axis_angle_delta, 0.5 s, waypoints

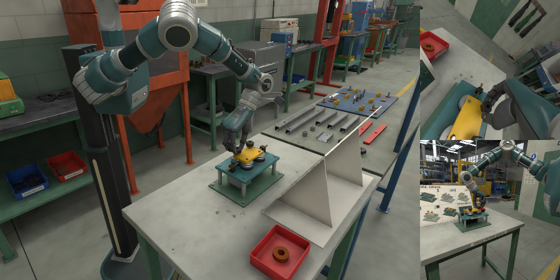R 503 -114 144, -1 1 -100, -63 -78 -1, 19, tips 15 28 125, 24 63 126, 6 61 125, -10 43 56, -22 42 51. Base. Camera 585 -860 566, -20 86 -46, 98 21 -3

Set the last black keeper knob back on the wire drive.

position: -0.1 0.0 0.5; rotation: 0.00 0.33 0.95 0.4; gripper: 0.4; thumb: 0.3 1.8 -0.5; index: -0.2 -1.4 -0.4; middle: 0.0 -0.5 -0.2; ring: 0.0 0.0 0.0; little: 0.0 0.0 0.0
base: 0.0 0.0 0.0
